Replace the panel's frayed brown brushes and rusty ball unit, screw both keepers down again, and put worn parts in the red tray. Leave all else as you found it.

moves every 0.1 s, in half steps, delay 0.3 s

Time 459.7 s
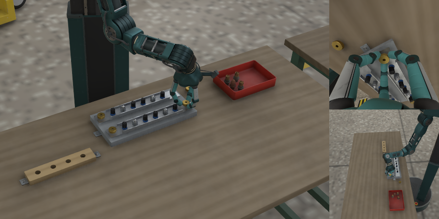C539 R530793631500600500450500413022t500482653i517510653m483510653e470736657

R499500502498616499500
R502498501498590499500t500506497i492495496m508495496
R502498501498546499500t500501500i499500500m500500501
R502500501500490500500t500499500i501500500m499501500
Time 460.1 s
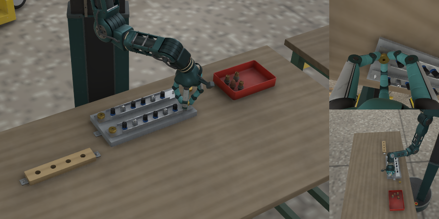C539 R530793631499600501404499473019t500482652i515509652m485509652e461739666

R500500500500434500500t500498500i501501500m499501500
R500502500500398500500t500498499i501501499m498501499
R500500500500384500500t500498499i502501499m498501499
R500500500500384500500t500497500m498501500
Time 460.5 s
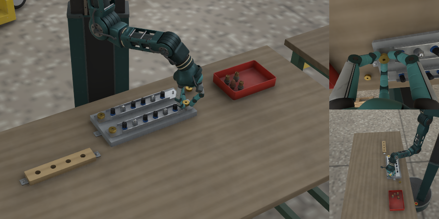C539 R530793631500600500400500509022t500481652i517510653m483510653e458740669

R501498498500384500500t500498500m498501500
R501498498501410498500t500503501i497498501m503498501
R501498498503452500500i497498501
Rm504498500
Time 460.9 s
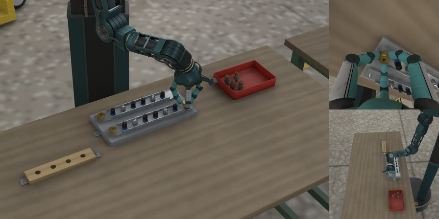C539 R530793631500600500423500437026t500478652i518511652m482511652e465738662

R500500500t500505500i496498500m501500499
R500500500499528502500t500504498i495497497m506497497
R500502500499572502500t500508496i490494494m512493494
R498502499500604500500t500509495i488493493m514492493
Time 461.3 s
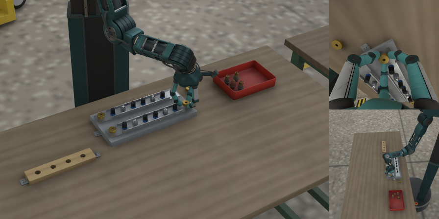C539 R530793631500600501456501410023t500480653i516509653m483510653e471736657

R497500500498614499500
R499498502498614499500t500510495i487493493m514492492
R499500502500614500500t500512495i485492492m516491492
R500498500500590500500t500506497i492496496m508495496
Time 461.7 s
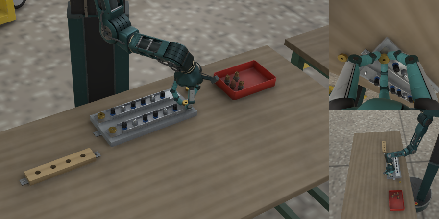C539 R530793631499600500422500437019t500482652i515509652m484509652e466738661

R500498500498546499500t500499500i499500500m500500501
R500500500498488499500i501500500m499501500
R499500502500432500500t500498500i501501500m499501500
R500500500500396500500t500498500i502501499m498501499
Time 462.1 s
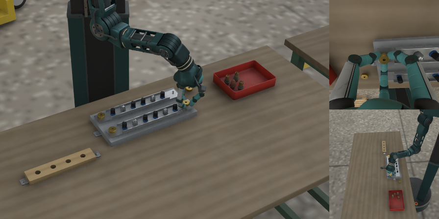C539 R530793631500600501400499509019t500482652i515509652m484509652e458740669

R501500498500384500500t500497500m497501500
R501500498500384500500i502501500
R501500498500384500500t500499500i502501500m498501500
R503498500501410498500t500504500i497498501m504498500
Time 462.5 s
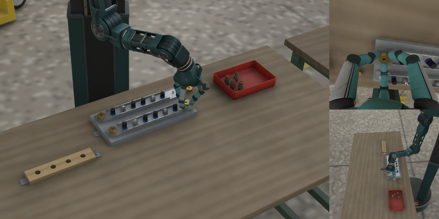C539 R530793631500600500401500483023t500480652i517510652m483510653e461740666

R500498500503456500500
R497500500502488501500t500504500
Rt500504501m500500499
R500500500499524502500t500502499i495497498m504497498
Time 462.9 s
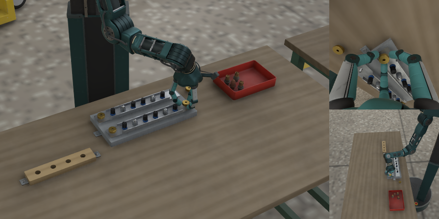C539 R530793631501600500450500413027t500478652i519511652m481511652e470737658

R500502500499570502500t500507497i489493494m511494495
R498502499500604500500t500510494i484491491m516491492
R497500500500614500500t500511494i484491491m517491491
R499500502500614500500t500512494i484491491
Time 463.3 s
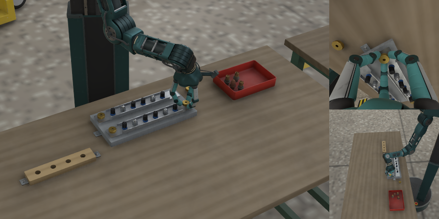C539 R530793631500600500450500413022t500482653i517510653m483510652e470736657

R499500502498616499500
R502498501498592499500t500506497i492495496m508495496
R502498501498548499500t500499500i500500501m500500501
R502498501498488499500i501500500m499500500
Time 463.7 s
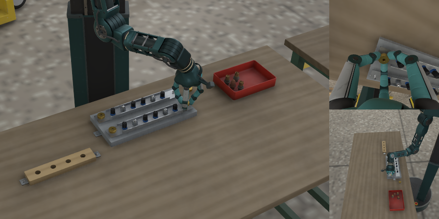C539 R530793631499600501404499473019t500482652i515509652m485509652e461739666

R500500500500432500500t500498500i501501500m499501500
R500502500500398500500t500498500i501501499m498501499
R500500500500386500500t500498500i502501500m497502500
R501500498500384500500t500497500i502501500
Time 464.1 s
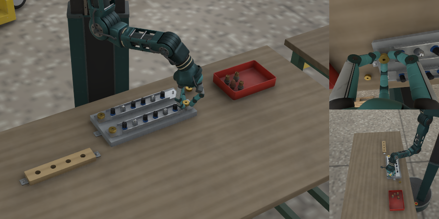C539 R530793631500600500400500509022t500481652i517510653m484509653e458740669

R501500498501384498500t500499500
R501498498501408498500t500504500i495497500m504498500
R501498498500454500500i495497500
R500500500500486500500t500504500i495497500
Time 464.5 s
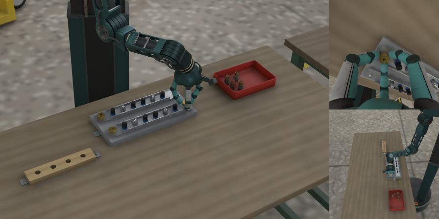C539 R530793631499600500423499437027t500478652i519511653m481511652e465738662

Rt500501500i498499499m502499499
Rt500505498i492495496m508495496
Rt500509496i486492492m514492493
Ri487493493m512493494
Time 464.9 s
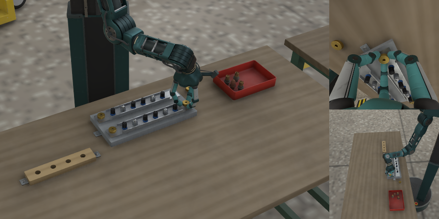C539 R530793631501600500456500410022t500481652i516509653m483510653e471736657

R500500500499526502500
R500500500499570502500
R500500500500602500500
R500500500501614498500t500508496m512493494
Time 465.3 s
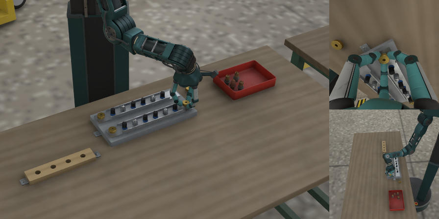C539 R530793631501600500456500410019t500482652i515509653m484509652e471736657

R499500502500616500500t500509496i486492492m513492493
R499500502500614500500t500511495i484491491m515491492
R500498500498590499500t500506498i492495496m508496496
R500498500498548499500t500500501i500500501m499500500
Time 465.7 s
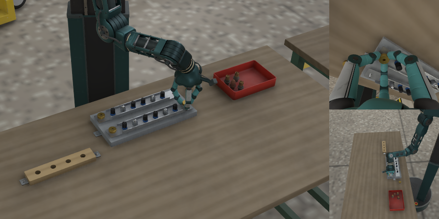C539 R530793631500600500411500454019t500482652i515509652m484509652e463739664

R500500500500490500500t500499500i501500500
R499500502500432500500t500498500i501501500m499501500
R500502500500398500500t500498499i501501499m498501500
R501500498500386500500t500497499i502501499m497502500
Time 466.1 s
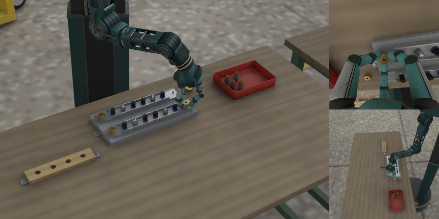C539 R530793631500600500401500513020t500482652i515509653m484509652e457740669

R501500498500384500500i503501499
R501500498500384500500t500498500
R502498501503410500500t500503501i496498500m504498500
R500498500503454500500i496498500
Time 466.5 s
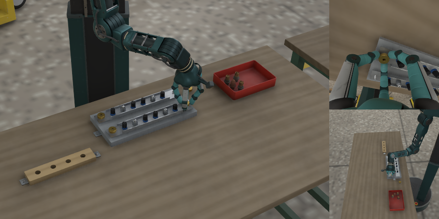C539 R530793631500600500411500454025t500479652i518510653m482511652e463739664

Rt500504500
Rt500505500i501500500m501500500
R500500500499526502500t500503499i496498498m504498498
R500500500499568502500t500507497i489494495m510494495
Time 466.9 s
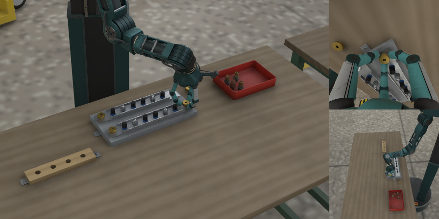C539 R530793631500600500454501411024t500479653i517510653m482510653e471736657

R500500500500602500500t500510495i484491492m515491492
R498500499500614500500t500508496i487493494m513493494
R499500502500616500500t500509495i486492493m514492493
R499500502498616499500t500511495i485492492m515492492
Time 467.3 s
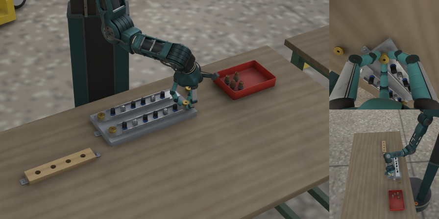C539 R530793631500600500443500418021t500482653i517510652m483510652e468737659

R502498501498590499500t500506497i492496496m508496496
R502498501498544499500t500500501i499500500m499500500
R502500501498486499500t500499500i501500500
R500500500500432500500t500498500i501501500m499501500
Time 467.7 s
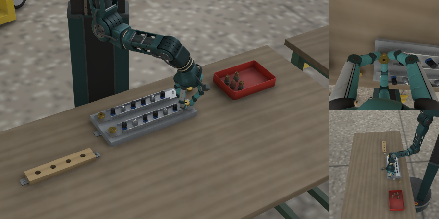C539 R530793631499600501400499495019t500482652i515509652m485509652e459740668

R500500500500398500500t500498500i501501500m498501500
R500500500500384500500t500498500i502501500m497502500
R501500498500384500500t500497500
R501500498500384500500t500498500
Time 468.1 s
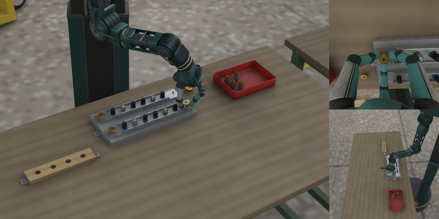C539 R530793631500600500400500493023t500480653i517510653m483510652e459740668

R501498498501408498500t500505500i495497500m504498500
R500498500503452500500t500505500i495497500
Rt500505500
Rt500502499i497499499m502499499
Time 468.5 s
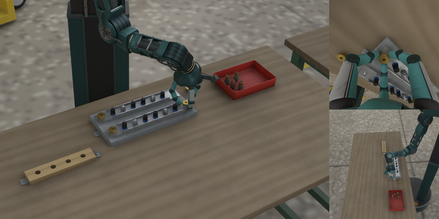C539 R530793631500600499438500421028t500477653i519511653m481511652e468737659

R500502500499528502500t500506497i492495496m508496496
R500502500499572502500t500510495i487492492m513493493
R498500499500604500500t500511494i485491491m515492492
R497500500500614500500t500512494i484491490m516491491
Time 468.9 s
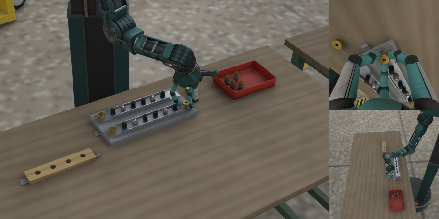C539 R530793631500600501456501410022t500481653i516509653m483510653e471736657

R499500502500616500500i484491491
R499498502498616499500
R500498500498590499500t500506498i492495496m508496497
R500498500498548499500t500499500i499500500m500500501
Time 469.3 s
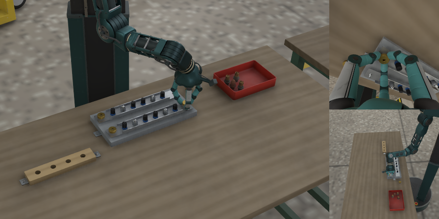C539 R530793631499600501411500454019t500482652i515508652m484509652e463739664

R500498500498490499500i501500500m499501500
R499500502500432500500t500498500i501501500
R500502500500398500500t500498499i501501499m498501499
R501500498500386500500t500498500i502501500m497502500
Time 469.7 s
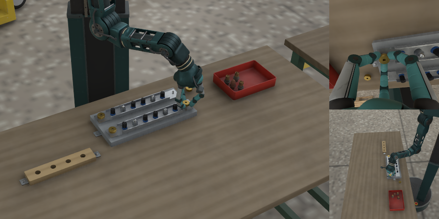C539 R530793631500600501401500513020t500482652i515509652m484509652e458740669

R501500498500384500500t500498500i502501499m498501500
R501498498500384500500
R503498500501410498500t500504500i496498500m503498500
R500498500501454498500t500504501i497498501
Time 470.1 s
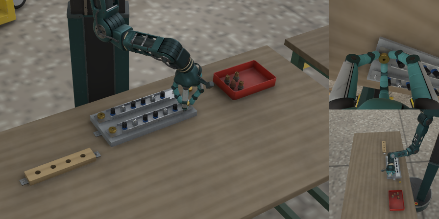C539 R530793631500600500411500454025t500479652i518510652m482510652e463739664

Rm503498501
Rt500504500i499500500m499500500
R500502500500526503500t500503498i494497497m504498498
R500502500500570503500t500507496i489493494m510494495
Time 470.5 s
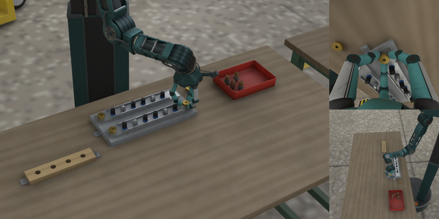C539 R530793631501600500454500411023t500481652i517510653m482510652e471736657

R498500499500602500500t500511494i484491491m515491492
R497500500498614499500t500512495i483490491m516491492
R499500502498616499500t500511495i484491491
R499500502500616500500
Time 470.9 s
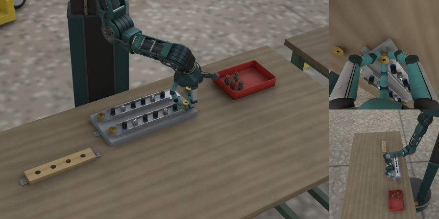C539 R530793631499600500436500423020t500482652i516509652m483510652e468737659

R499498502498590499500t500506497i492495496m507496496
R502498501498544499500t500500499i499500500m499500500
R500500500498488499500t500499500i501500500
R499500502500432500500t500498500i501501500m499501500
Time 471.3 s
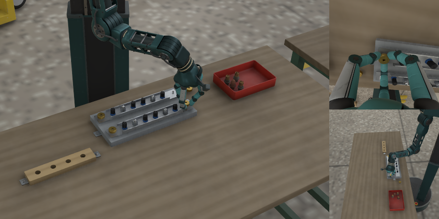C539 R530793631499600501400499495019t500483652i515509652m485509652e459740668

R499500502500398500500t500498500i501501500m499501500
R502500501500386500500t500498500i502501500m497501500
R501500498500384500500
R503500497500384500500
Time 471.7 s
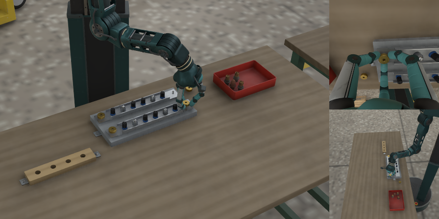C539 R530793631500600500400500493023t500480652i517510652m483510652e459740668

R501498498501408498500t500504500i495497500m503498500
R500498500503452500500i496497500
Rt500504500i495497500
Rt500501500i498499499m501500500
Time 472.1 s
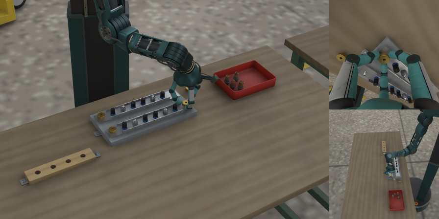C539 R530794631500600499438499422027t500478652i519511653m481511652e468737659

Rt500505498i492495496m507496497
Rt500510495i486492492m513493493
Rt500509496i487493493m511494494
hold
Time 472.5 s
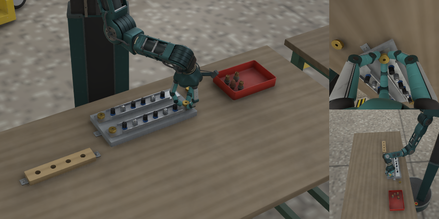C539 R530793631500600501456501410022t500481653i516509653m483510653e471736657

R500500500500524500500
R500500500499568502500t500508496m510494495
R498500499499602502500i487492493
R498500499498614499500t500509496m512493494
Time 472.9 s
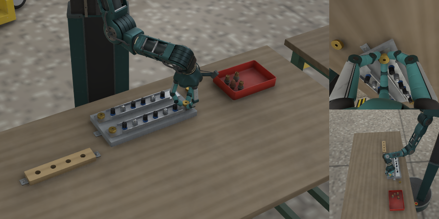C539 R530793631500600501456501410019t500482652i515509652m484509652e471736657

R499500502498616499500t500511495i485491491m513492493
R499500502500616500500t500512494i484490490m514492492
R500498500498590499500t500506498i492495496m507496497
R500498500498546499500t500499500i500500501m499500500
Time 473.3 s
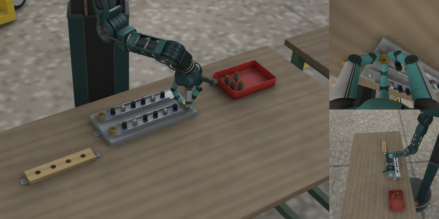C539 R530794631499600500412500453019t500482652i515509652m484509652e463739663

R500500500498490499500i501500500
R499500502500434500500t500498500i501501500m499501500
R498500499500398500500t500498500i501501499m498501500
R501500498500384500500t500497500i502501500m497502500
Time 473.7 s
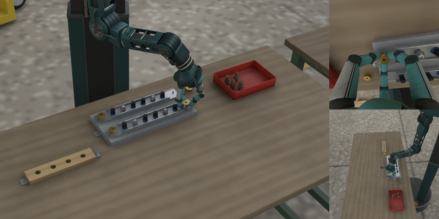C539 R530793631500600500401500513020t500482652i516509653m484509652e457740669

R503500500500384500500i502501500m498501500
R501500498500384500500i501501500
R501498498501410498500t500504500i495497499m503498500
R500498500503456500500i495497500m503498501
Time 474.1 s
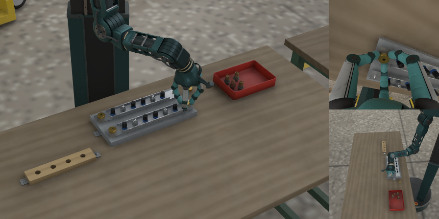C539 R530793631500600500411500453026t500479652i518510653m482511652e463739664

R500500500502488501500t500504501
Rt500504500i501500500m499500500
R499502502499524502500t500502499i495497498m504498498
R497502500499570502500t500507496i488493494m511494495
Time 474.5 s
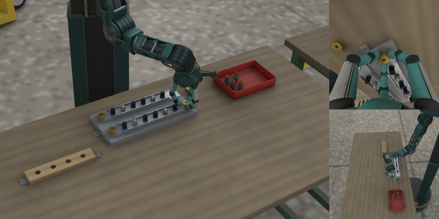C539 R530793631501600500455501411023t500480652i516509653m482510652e471736657

R497502500500602500500t500511494i482490490m516491491
R497500500500614500500t500512494i482490490m516491491
R499500502500616500500
R499500502498618499500
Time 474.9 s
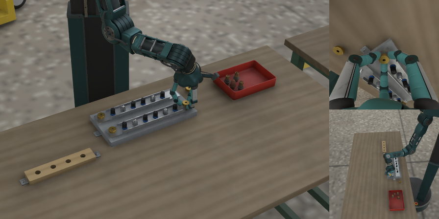C539 R530793631500600500445500417021t500482652i516509653m483510652e468737659

R500498503498592499500t500506498i491495496m508496497
R500498503498548499500t500499500i500500501m501500500
R502500501500492500500i501500500m499500500
R499500502500434500500t500498500i501501500m499501500
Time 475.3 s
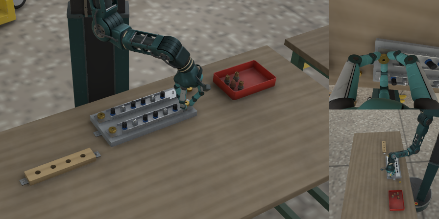C539 R530794631499600501400499494018t500482652i515509652m484509652e459740668

R500500500500398500500t500498500i501501499m498501500
R503500500501386498500t500498499i502501499m497502499
R501500498501384498500t500498499i502501499
R501500498501384498500t500499500m499501500
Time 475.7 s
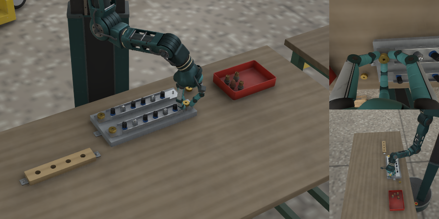C539 R530793631499600500400499494023t500480652i517510653m483510652e459740668

R501498498500408500500t500503501i496498500m502499501
R501498498500454500500m505497501
Rt500504500m503498501
Rt500505500i497498500m499500500
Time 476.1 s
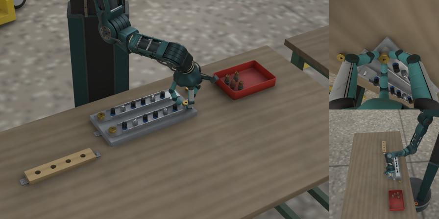C539 R530794631500600500438500422028t500477652i519511652m481511651e468737659

R499500502500526500500t500504498i495497497m505497497
R498502499500570500500t500507496i490494494m510494494
R498502499500602500500t500509495i487493492m513493493
R497500500500614500500t500510495i486492492m513492493
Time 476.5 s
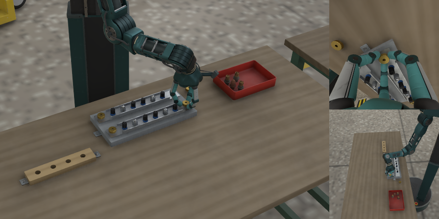C539 R530793631500600500455500411022t500481653i516509653m483510653e471736657

R497498500500616500500t500511495i485492492m514492493
R497498500500618500500i484491491m515492492
R499498502498592499500t500506498i492495496m508496497
R499498502498546499500t500499500i500500501m499500500
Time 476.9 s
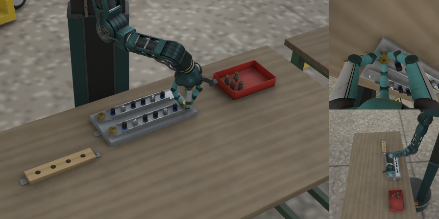C539 R530794631500600500417500445019t500482652i515508652m484509651e463739664

R499498502498488499500i501500500
R499500502500432500500t500498500i501501500m499501500
R500500500500398500500t500498500i502501499m498501500
R501500498500386500500
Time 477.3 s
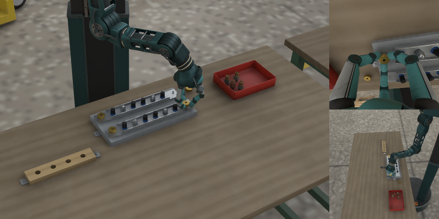C539 R530794631500600500401500514020t500482652i515509652m484509652e458740669

R501500498500384500500
R501500498501384498500i501500500
R503498500501410498500t500505500i497498500m503498500
R501498498500456500500m503498501
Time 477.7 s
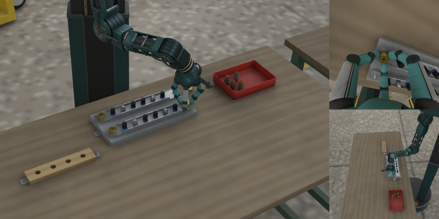C539 R530794631499600500412499453025t500479652i518510652m482511652e463739664

hold
Rt500502499i498499499m502499499
R499502502502524501500t500507497i492495496m508495495
R500502500502568501500t500511494i486492492m514492492
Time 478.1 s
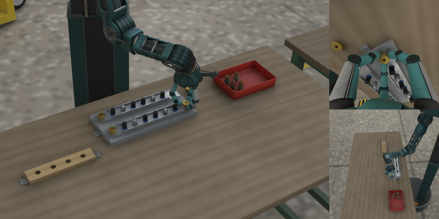C539 R530793631501600500455500411022t500481652i517510652m482510652e471736657

R498500499500602500500t500512494i484491491m515491491
R497500500498616499500
R499498502498616499500i486492492m514492492
R499498502500614500500
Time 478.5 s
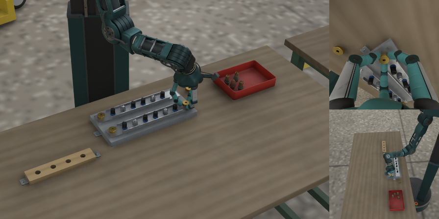C539 R530794631499600501437500422019t500483652i515509652m484509652e468737659

R502498501500590500500t500506498i493496497m507496497
R502498501498548499500t500501500i499500500m500500501
R500498503498490499500t500499500i501500500m499500500
R499500502500432500500t500498499i501501499m499501499
